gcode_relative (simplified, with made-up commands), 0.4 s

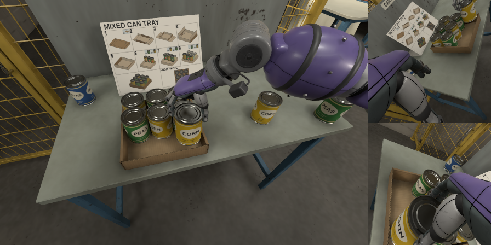R 436 -103 1027, 0 0 -100, 52 85 0, 75, tips 14 0 126, 24 90 126, 6 90 125, -10 43 56. L 334 440 1158, 0 0 -100, -71 70 0, 96, tips 15 10 124, 24 -104 125, 6 -105 126, -10 -40 66. Base. Head -14 50. Camera 143 -19 1353, 62 -16 -77, -24 -97 0

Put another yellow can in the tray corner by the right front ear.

T1 G91 G1 X5.4 Y-3.4 Z-35.3 A0.0 B0.0 C0.0 S60.0
